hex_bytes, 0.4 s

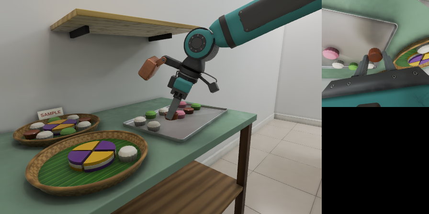R 27 170 563, -40 91 12, -26 1 -97, 40. Camera 241, -1 25 97, 100 4 0

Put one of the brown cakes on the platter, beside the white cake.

53AB2994E6A980154EA69
